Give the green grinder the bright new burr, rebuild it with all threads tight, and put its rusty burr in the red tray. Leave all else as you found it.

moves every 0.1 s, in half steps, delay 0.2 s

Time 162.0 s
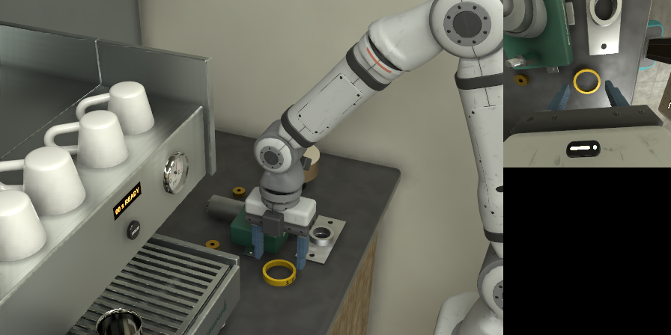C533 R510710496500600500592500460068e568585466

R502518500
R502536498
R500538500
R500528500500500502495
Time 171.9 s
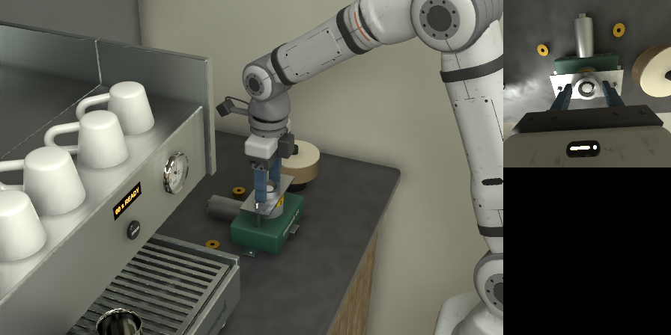C533 R506696530500600500540500592058e565588478

R481462489500496500476
R460476472500492500500
R434502457500488500500
R413528446500484500500
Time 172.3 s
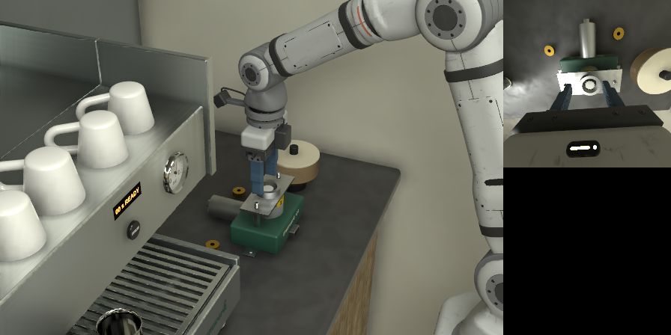C533 R502690527500600500538500593053e565588476

R412550444500484500500
R423570450500484500500
R447572465500486500500
R472562482500490502500
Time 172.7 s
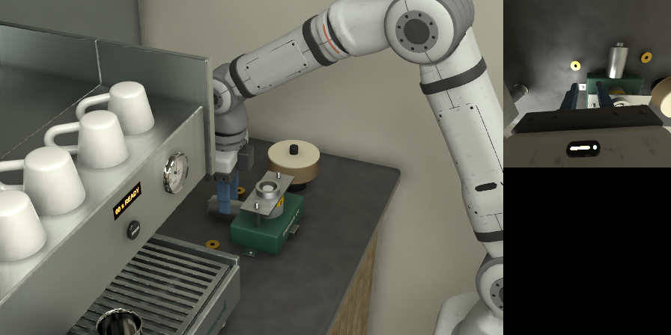C533 R484700516501600500527500596034e553593476

R491540493500494502500
R498518498
hold
hold
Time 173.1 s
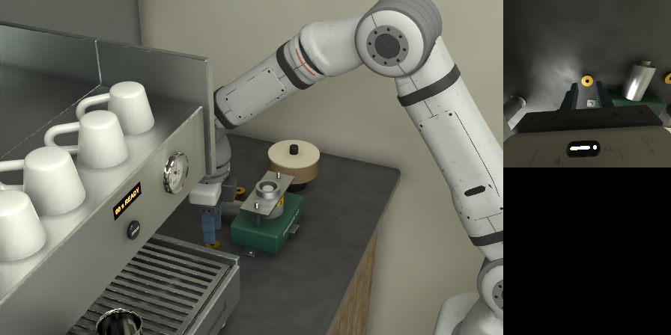C533 R480709513500600500522500598034e547597477

hold
hold
R500518502
R500536502
R500540500
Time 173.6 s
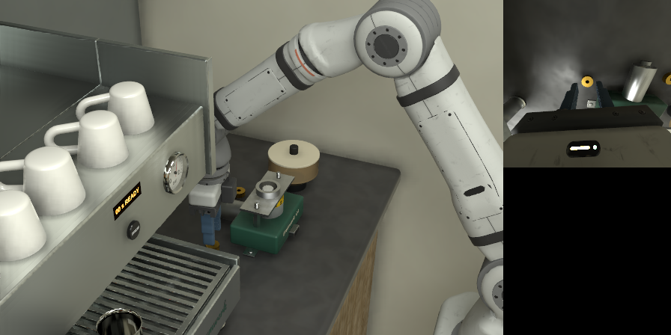C533 R480711514500600500522500598034e546597478

R500532500500500500481
R502518498
R502508500
hold
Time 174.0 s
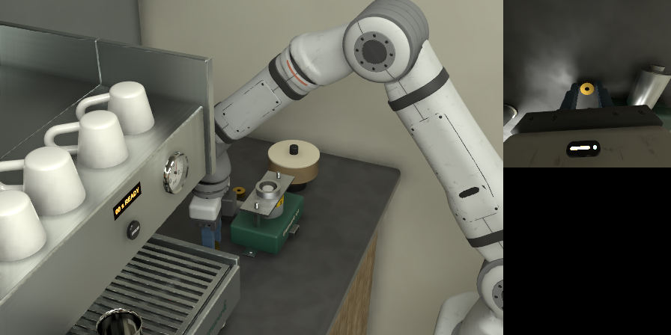C533 R480717514500600500522500598025e543600480

hold
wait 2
R500476500500452500500
R502452500500406500500
R506434501500388500500
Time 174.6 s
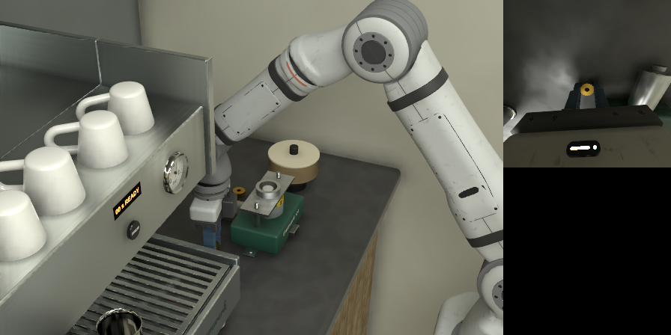C533 R480717514500600500518500598023e544599479

R514430502500388500500
R521430505500386500500
R530434505500386500500
R542442506500386498500
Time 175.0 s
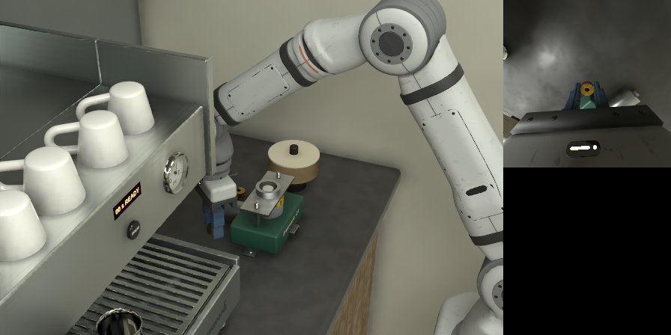C533 R482704514500600500440500580023e552593476

R551452510500386498500
R559462513498386500500
R561474511498386500500
R549496510500386500500
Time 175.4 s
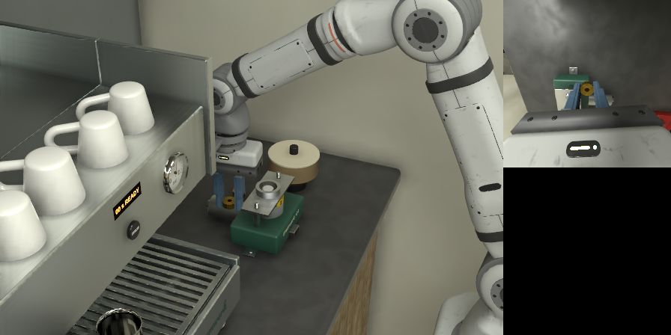C533 R491692516500600500400500508023e562588473

R532516505500394498500
R514516502500434498500
R504506503500476500500
R502500500
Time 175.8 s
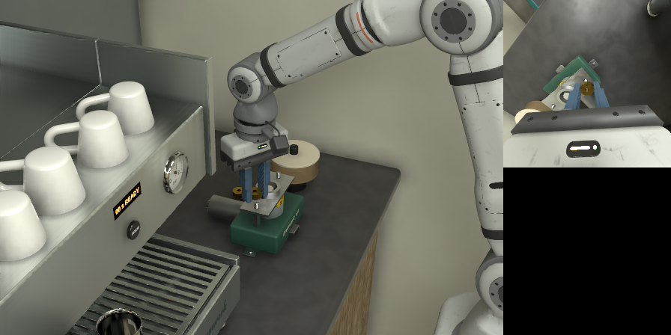C533 R500692517500600500423500436023e566586472

hold
hold
R498502500
R498506500
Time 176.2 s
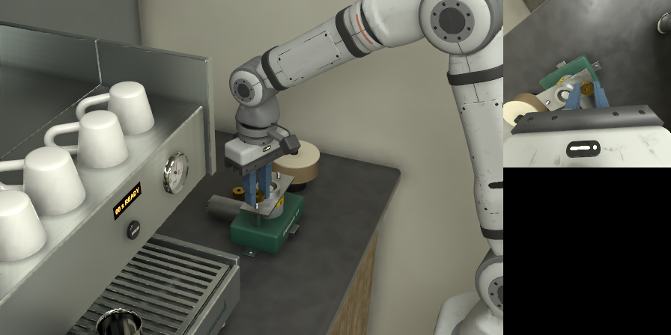C533 R501692518500600500426500433023e566586472

R500514500
R500518500500508500500
R500514500500550500500
R502506500500594500500
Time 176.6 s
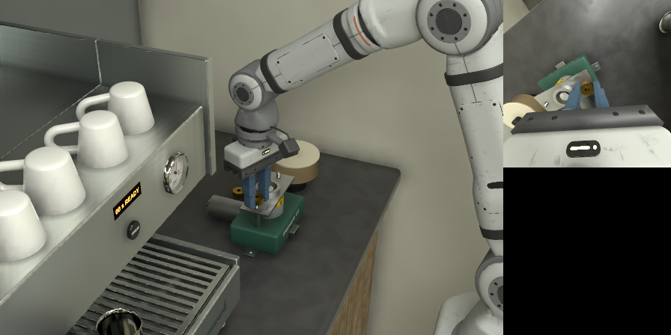C533 R500695518500600500425500434023e565587473

R502504500500616500500
R502504500500622500500
R502504500500622500500
R504504501500622500500
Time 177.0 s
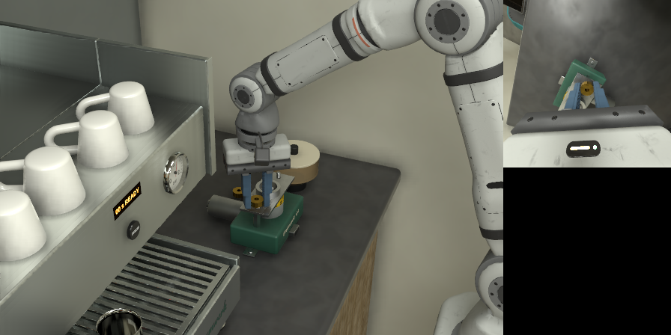C533 R500695518500600500400500506023e565587473

R504504501500622500500
R504504501500622498500
R504504501500622498500
R504504501500622500500
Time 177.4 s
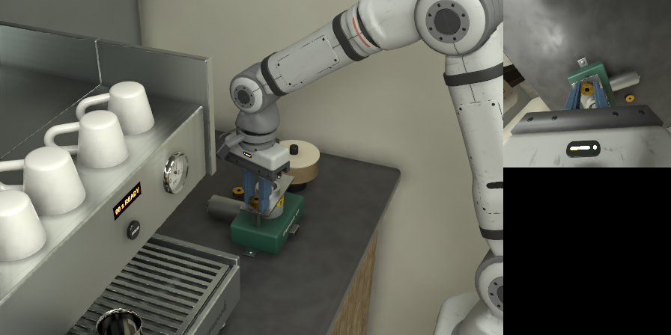C533 R500695518500600500442500581023e565587473

R506504501500624500500
R506504499500624498500
R506504499500622498500
R506504499500622498500
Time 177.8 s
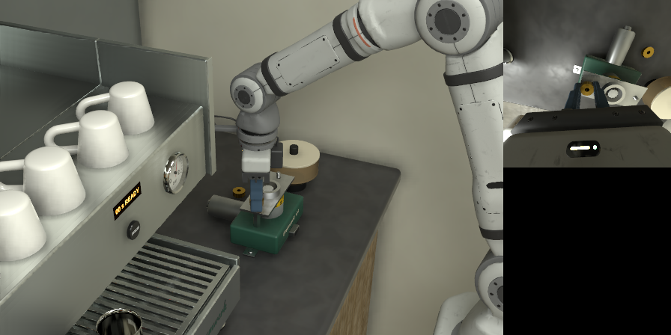C533 R500695518499600500528500596023e565587473

R507504497500622498500
R507504497500622500500
R505504497500622500500
R505504497498622500500
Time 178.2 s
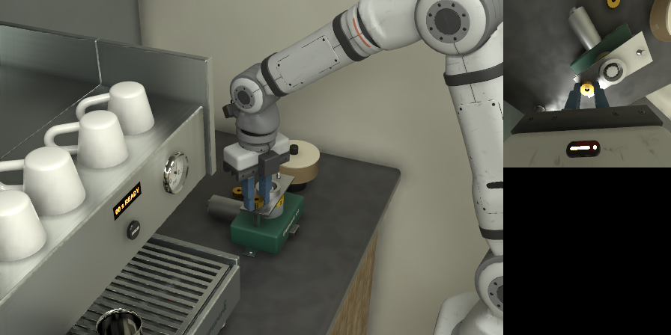C533 R500695518499600500592501539023e566587473

R505504497498622500500
R503504496498624500500
R503504496500624500500
R503504496500622500500
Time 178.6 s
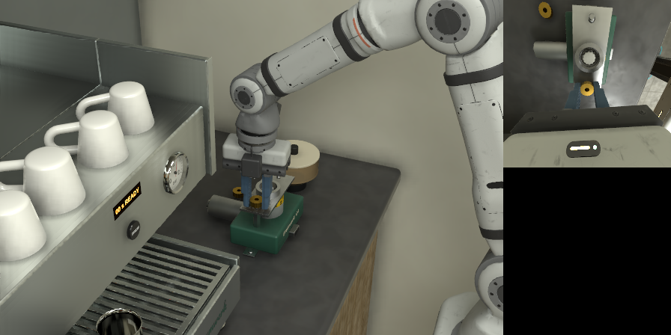C533 R500695518499600500588501452023e565587473

R503504496498622500500
R501504496500622500500
R501504496500622500500
R500504498500614500500
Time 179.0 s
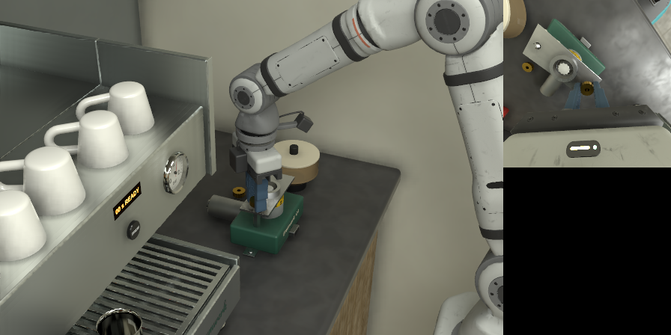C533 R500695518500600500528500404023e565587473

R500504498500572500500
R500504498500528500500
hold
hold
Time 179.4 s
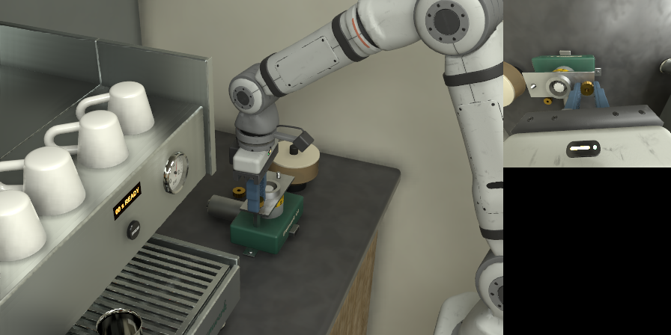C533 R500695518500600500464500407023e565587473

R502502498500494500511
R502500498500482500500
R504500499500444500500
R502498500500404500500
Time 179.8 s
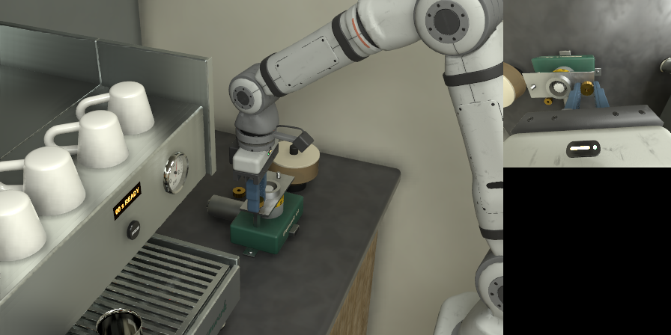C533 R501696517500600500469500405031e565587473

R500500500498384500500
R500500500498382500500
R500500500500382500500
R500498500500380500500
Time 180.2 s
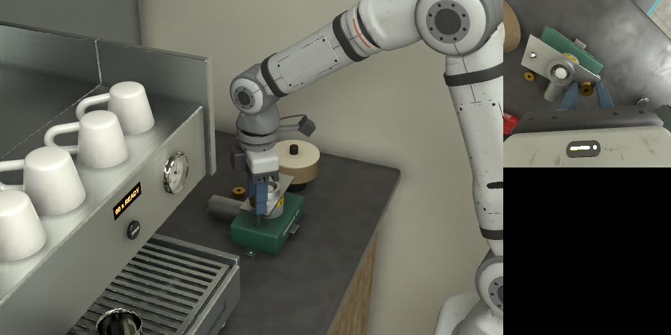C533 R501696517500600500545500411034e565587473

R500500500500380500500
R500500500500382500500
R500500500500382500500
R500500500498382500500
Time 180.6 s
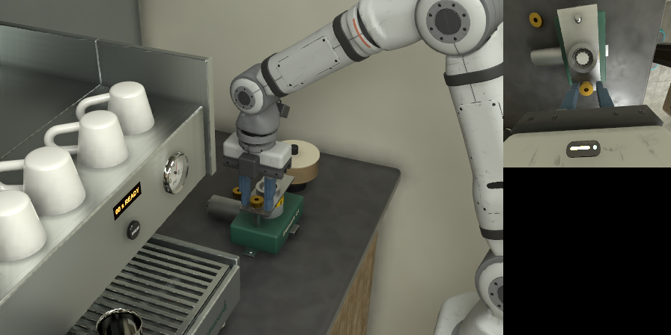C533 R501696517500600500597500478034e565587473

R500500500498382500500
R500500500500380500500
R502500500500380500500
R500500500500382500500
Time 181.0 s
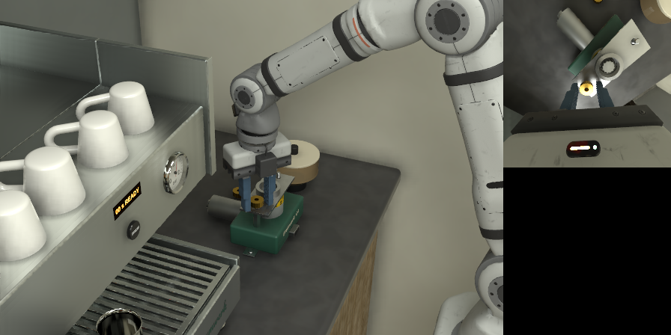C533 R501696517500600500579500561034e565587473

R500500500500382500500
R500498500500380500500
R500498500500380500500
R500500500500382500500
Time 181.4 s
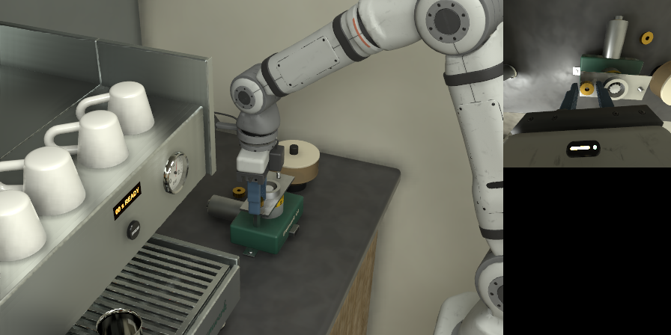C533 R501695517500600500503500600034e565587473

R500500500500382500500
R500500500500382500500
R500500500500382500500
R500500500500380500500
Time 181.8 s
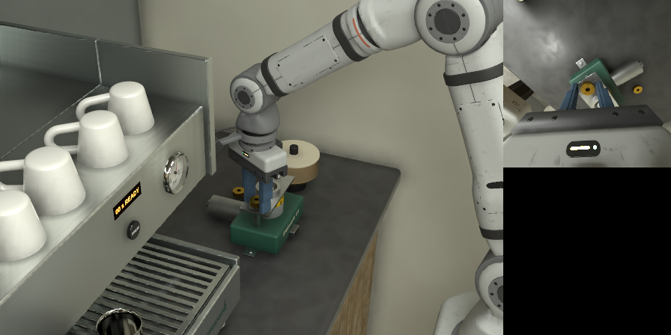C533 R501695517500600500425500566034e565587473

R500500500500380500500
R502500500500382500500
R500500500500382500500
R500498500500388500481
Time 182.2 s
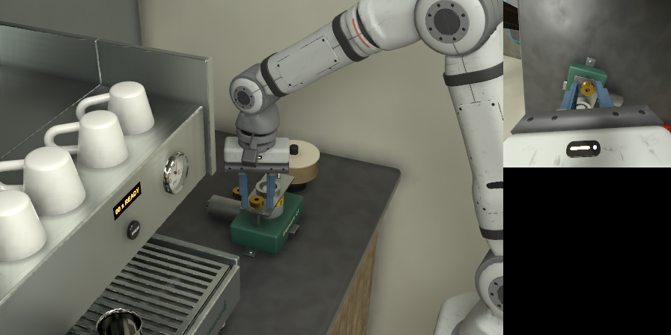C533 R501696517500600500400500495034e565587473

R500500500500424500500
R500500500500472500500
R502500500500538500500
R502500500500592500500
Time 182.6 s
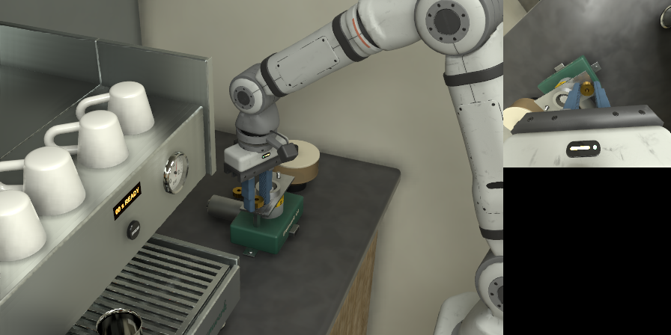C533 R501695517500600500424500435025e565587473

R502500500500616500500
R502500500500622500500
R502500500500624500500
R504500501500624500500
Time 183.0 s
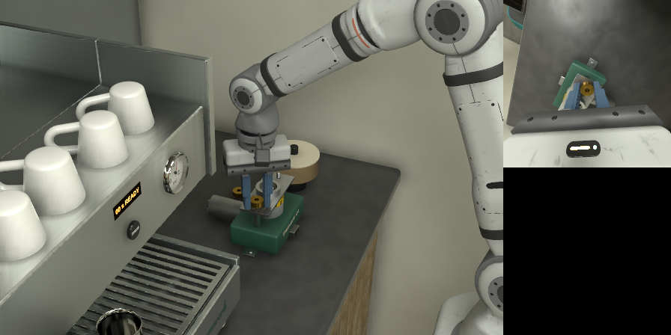C533 R500695517500600500400500505024e565587473

R504500501500622500500
R504500501500622500500
R504500501500622500500
R504500499500622498500
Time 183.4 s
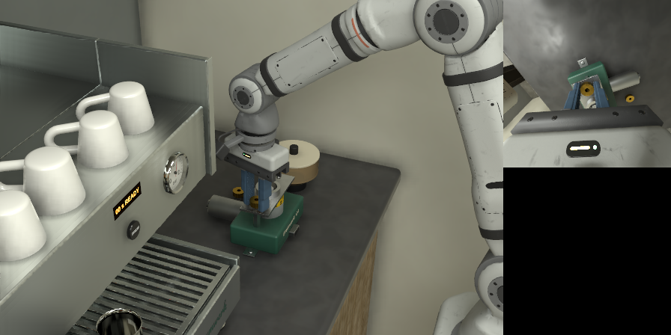C533 R500696517500600500442500581024e565587473

R504500499500622498500
R504500499500622500500
R504500499500624500500
R504500499500624498500
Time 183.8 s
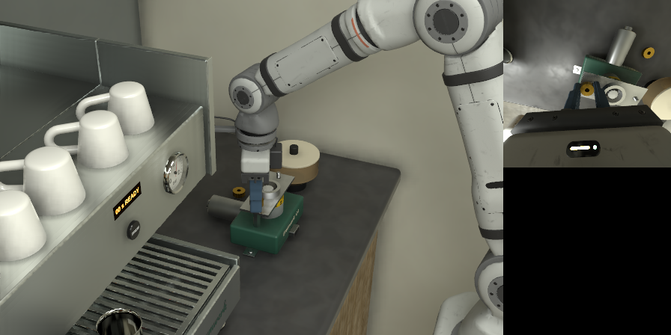C533 R500696518500600500516500599024e565587473

R504500499500622498500
R505500497500622500500
R505500497500622500500
R505500497500622500500
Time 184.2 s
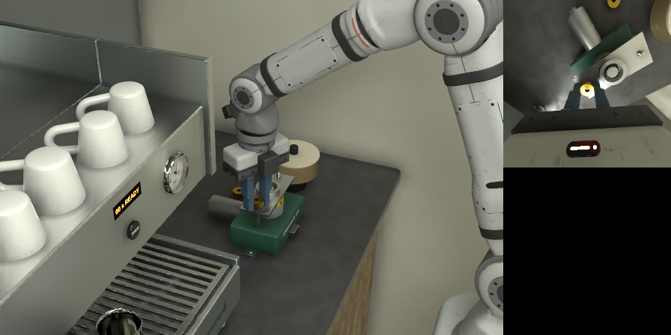C533 R500696518500600500587500549024e565587473

R502500500500622500500
R504500501500622500500
R504500501500622500500
R504500501500624500500
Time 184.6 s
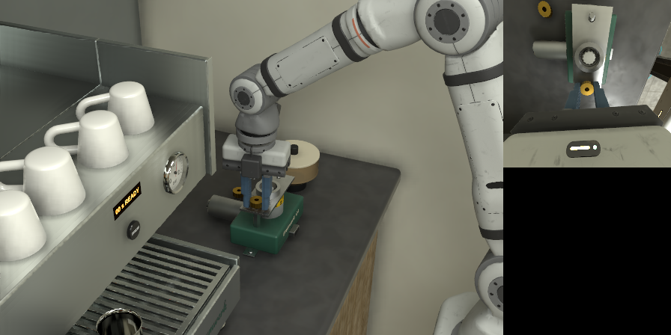C533 R500696517500600500588500452023e565587473

R504500501500624500500
R504500499500622500500
R504500499500622500500
R504500499500614500500
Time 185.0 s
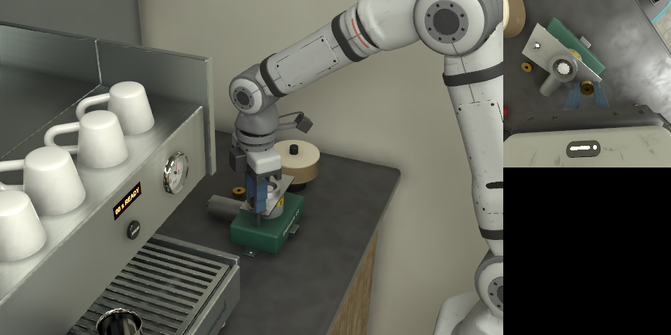C533 R500696517500600500528500404023e565587473

R504500499500574500500
hold
hold
hold
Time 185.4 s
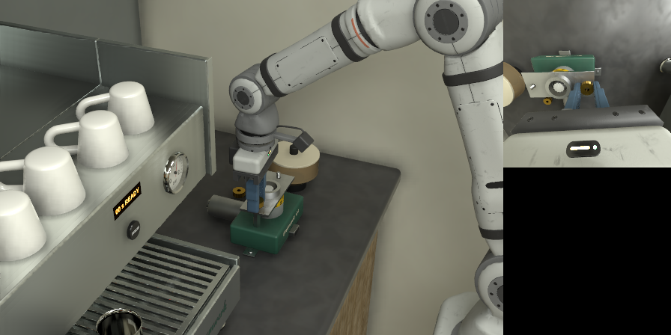C533 R500696518500600500464500407023e565587473

R504500499500496500511
R504500499500482500500
R504500499500442500500
R502500498500404500500
R500500500500386500500
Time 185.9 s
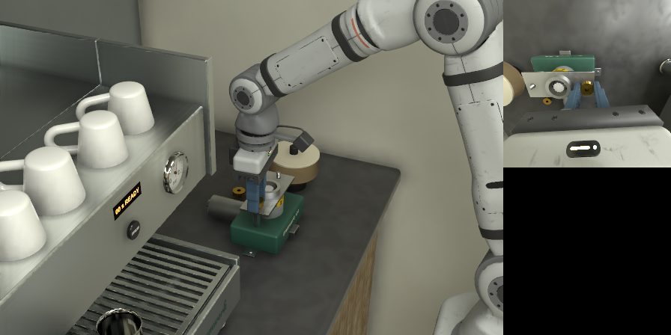C533 R501696517500600500469500405028e565587473

R500500500500382500500
R500500500500382500500
R500500500500382500500
R500500500500380500500
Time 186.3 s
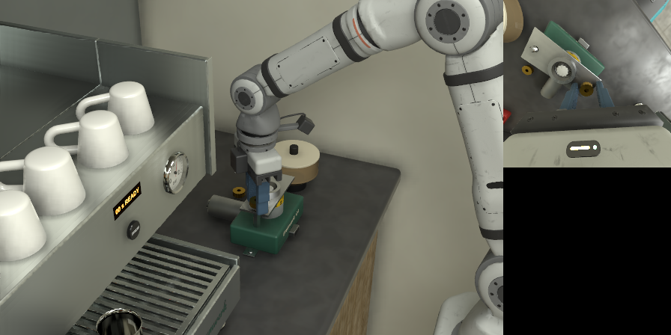C533 R501696517500600500554500416034e565587473

R500498500500380500500
R500498500500382500500
R500500500500382498500
R500500500500382498500
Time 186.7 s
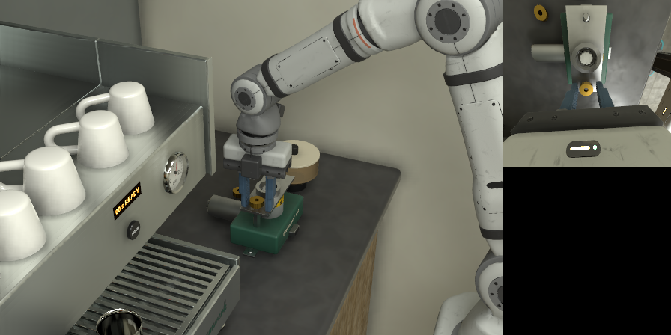C533 R501696517499600500599501489034e565587473

R500500500498380500500
R500500500498380500500
R502500500500382500500
R500500500500382500500
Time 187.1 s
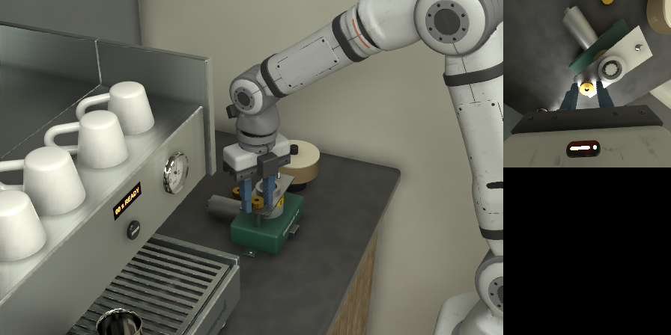C533 R501696517500600500572500570034e565587473

R500498500500382500500
R500500500500382500500
R500500500500380500500
R500500500500380500500
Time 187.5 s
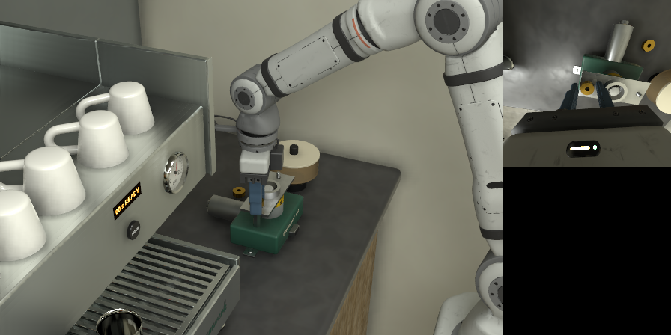C533 R501696518500600500493500600034e565587473

R500500500500382500500
R500500500500382500500
R502498500500382500500
R500498500500382500500
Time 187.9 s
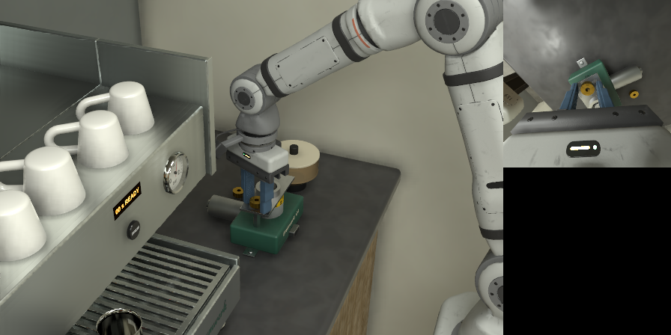C533 R501696517500600500418500558034e565587473

R500500500500380500500
R500500500500380500500
R500500500500388500481
R500500500500424500500
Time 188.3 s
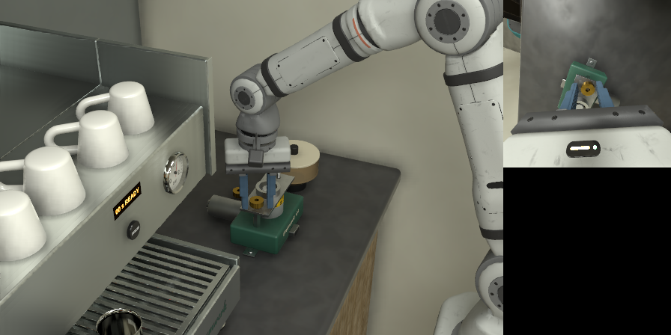C533 R501696517500600500401500484034e565587473

R500500500500472500500
R502500500500538500500
R502500500500592500500
R502500500500618500500
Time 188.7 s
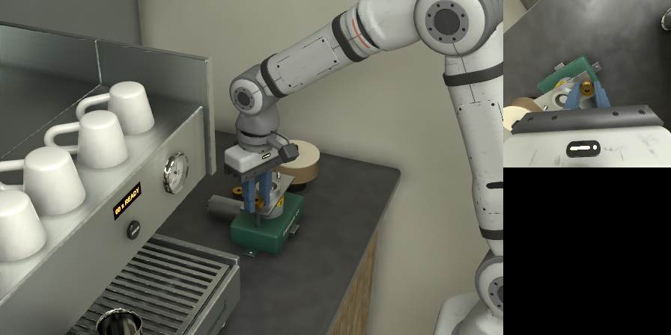C533 R501696517500600500422500437025e565587473

R502500500500624500500
R502500500500624500500
R504500501500624500500
R504500501500622500500
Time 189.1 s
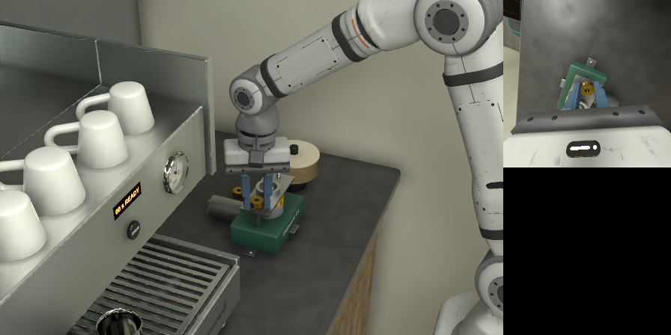C533 R500696517500600500400500505024e565587473

R504500501500622500500
R504500501500624500500
R504500499500624500500
R504500499500624500500
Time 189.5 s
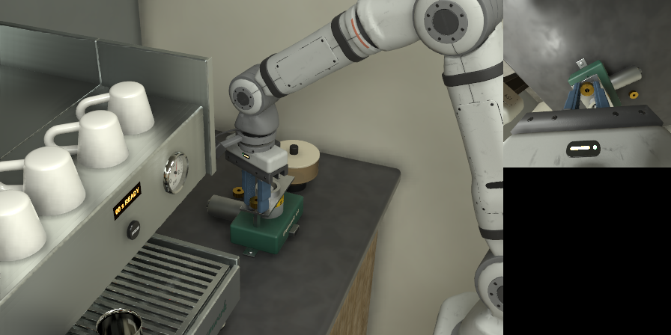C533 R500696517500600500441500581024e565587473

R504500499500624498500
R504500499500624498500
R504500499500622500500
R504500499500622500500
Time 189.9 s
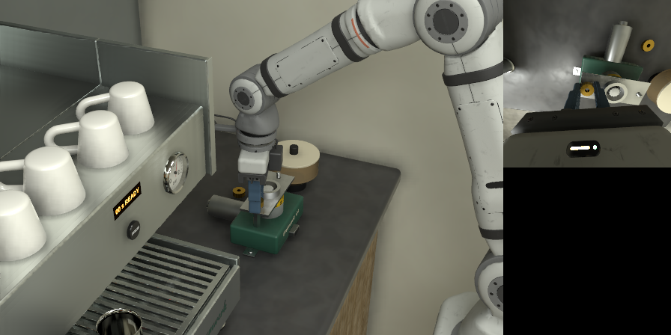C533 R500696518500600500538500593024e565587473

R505500497500624500500
R505500497500624500500
R505500497500624500500
R505500497498622500500
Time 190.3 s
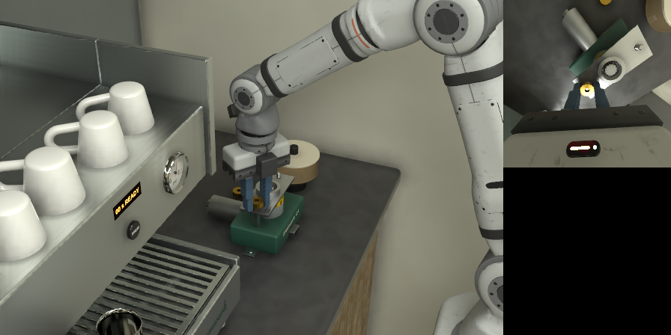C533 R500696518499600500596501528024e565587473

R503500496498622500500
R503500496500624500500
R503500496500624500500
R502500498500624500500
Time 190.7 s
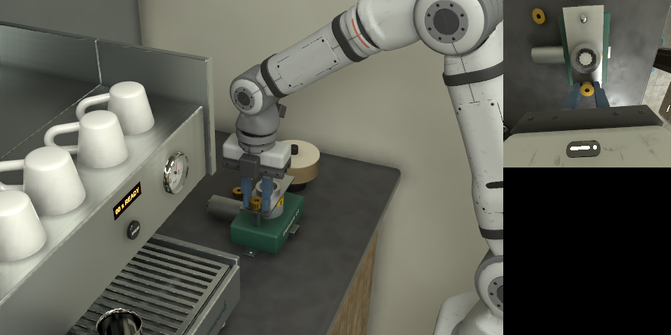C533 R501696518500600500582500443024e565587473

R502500498500624500500
R502500498500622500500
R502500498500614500500
R502500498500572500500
